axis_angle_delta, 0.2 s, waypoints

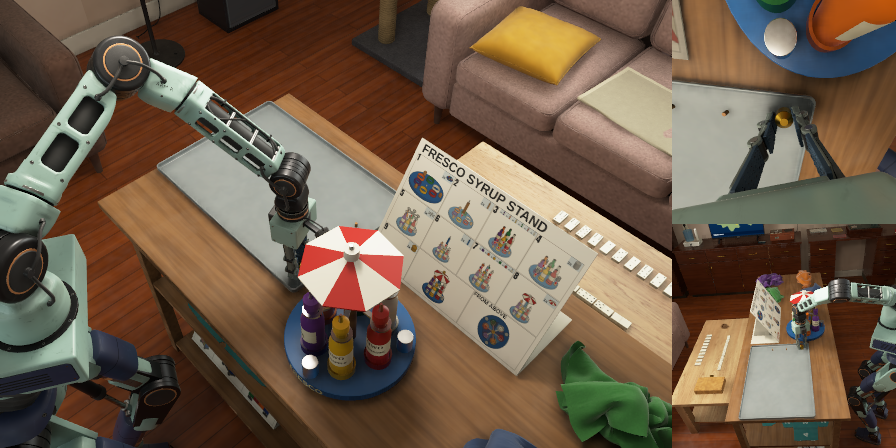R 510 147 30, 0 0 -100, -64 -77 0, 27. Base. Camera 376 -715 1184, 16 63 -76, 97 -26 -1

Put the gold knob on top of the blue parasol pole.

position: 0.0 0.0 0.7; gripper: 0.1
